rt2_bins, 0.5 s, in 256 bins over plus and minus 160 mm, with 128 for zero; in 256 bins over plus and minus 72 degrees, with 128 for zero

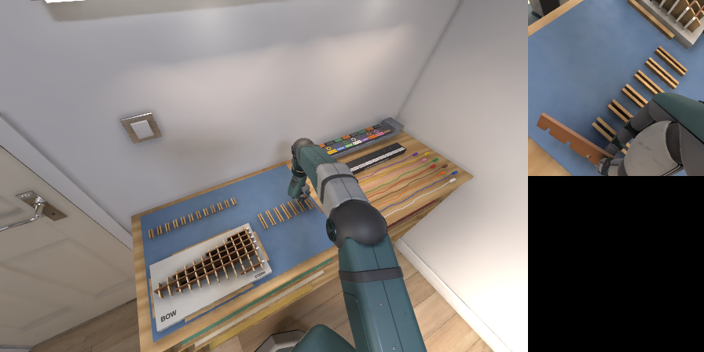R 427 512 879, 54 -21 -82, -82 11 -57, 0, tips 15 38 124, 17 56 125, 6 44 68. Base. Head 52 49. Camera -11 235 1562, 41 52 -75, 78 -62 0

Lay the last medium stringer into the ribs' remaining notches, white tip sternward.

0 94 123 179 131 124 110 254 128 128 128 128 128 128 128 128 128 128 128 128 128 128
